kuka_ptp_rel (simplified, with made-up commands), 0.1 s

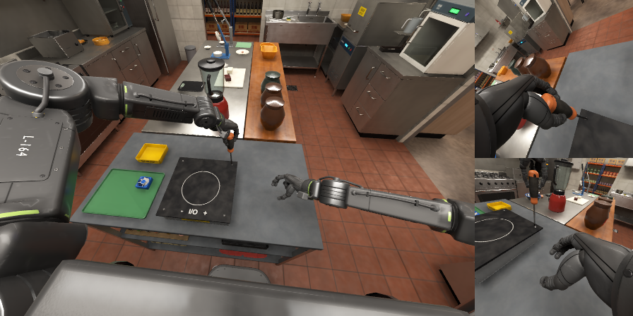R joints 67 63 -105 122 28 -24 88, 418 -116 173, -13 51 -85, 97 25 1, 44, tips 12 11 104, 20 67 105, 5 68 105, -8 34 55, -18 33 50. L joints 105 31 -125 94 80 -30 34, 580 81 259, -2 2 -100, -79 61 3, 26, tips 14 -18 105, 20 -57 105, 6 -57 105, -9 -36 47, -18 -35 43. Torso joints 917. Base. Head 6 52. Camera 129 7 721, 62 6 -78, 10 -99 0

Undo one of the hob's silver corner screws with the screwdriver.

R: PTP_REL {A1 0.42, A2 0.16, A3 -0.13, A4 0.31, A5 0.41, A6 -0.15, A7 -0.17}
R: GRIP(44.3)
L: PTP_REL {A1 -4.86, A2 0.20, A3 7.70, A4 -4.82, A5 8.19, A6 -7.73, A7 -19.88}
L: GRIP(10.8)
SET_torso({t1 -2.2})
